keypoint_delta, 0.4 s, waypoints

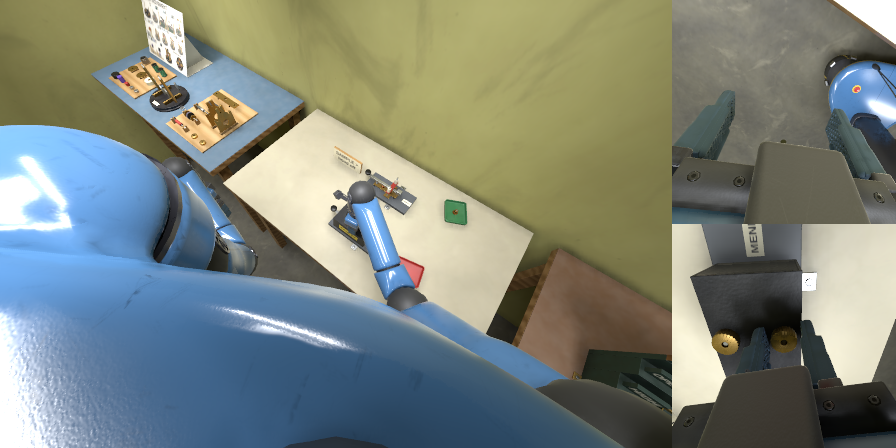R 71 760 351, 0 100 0, -52 0 -85, 33. L -451 732 412, 0 100 0, 93 0 -37, 94. Base. Camera 855, 0 90 43, 100 0 0

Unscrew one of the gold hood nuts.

R500500500518501483483501519 B500500500
